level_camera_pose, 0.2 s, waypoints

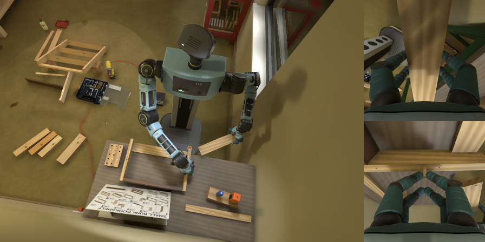R 161 1342 257, 36 93 -4, 15 -2 99, 4, tips 19 -9 131, 19 11 131, -19 7 131, -19 -7 131. L 481 1372 493, 0 100 1, 40 1 -92, 56, tips 19 36 131, 19 -37 131, -19 -37 131, -19 36 131. Base. Camera 1441, 7 91 40, 100 -8 0
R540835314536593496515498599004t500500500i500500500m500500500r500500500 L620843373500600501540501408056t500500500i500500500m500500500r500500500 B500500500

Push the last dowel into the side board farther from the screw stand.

R540836314536593496515498599000t500503499i500494498m500497499r500503499 L620843373500600500540501408041t500456483i500561456m500562458r500439459
